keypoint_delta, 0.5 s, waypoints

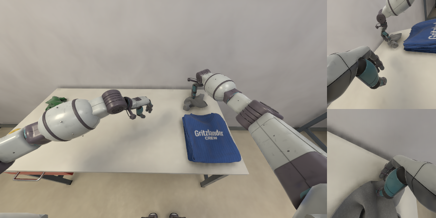R 279 669 769, -4 97 -22, 18 23 96, 36, tips 21 29 153, 30 86 154, 6 85 155. L -111 534 445, 8 99 12, -58 14 -80, 28, tips 22 -34 153, 30 -82 154, 6 -82 154. Base. Head 0 48. Camera 1498, 0 74 67, 100 0 0

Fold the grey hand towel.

R500500494502503513497497487t500505500i500492500m500490500 L500500500498501496503500504t500500500 B500500500
